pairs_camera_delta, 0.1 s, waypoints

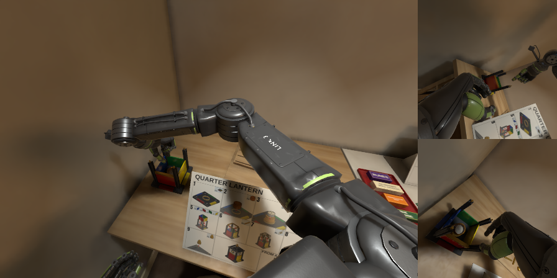R -170 71 621, 19 79 59, 31 -62 73, 8, tips 15 30 124, 15 63 126, 7 44 74, -10 40 66, -22 39 59. L -202 332 422, 62 -58 53, 75 22 -63, 26, tips 15 -27 124, 21 -67 125, 4 -67 126, -12 -68 122, -27 -70 109. Base. Camera 680, 1 -75 -67

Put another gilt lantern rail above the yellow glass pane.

R: position x=+11 y=-2 z=-2 rotation rx=-0.1 ry=-0.2 rz=+0.3 grip=+1 thumb thumb_x=+0 thumb_y=+0 thumb_z=+0 index index_x=+0 index_y=+0 index_z=+0 middle middle_x=-1 middle_y=+0 middle_z=+0 ring ring_x=+0 ring_y=+0 ring_z=-1 little little_x=+1 little_y=+0 little_z=-1 | L: position x=+10 y=-2 z=-2 rotation rx=+0.1 ry=-0.3 rz=+0.3 grip=-1 thumb thumb_x=+0 thumb_y=+0 thumb_z=+0 index index_x=+0 index_y=+0 index_z=+0 middle middle_x=+0 middle_y=+0 middle_z=+0 ring ring_x=+0 ring_y=+1 ring_z=+0 little little_x=+0 little_y=+0 little_z=+0 | base forward=-42 left=-48 turn_left=-6.4
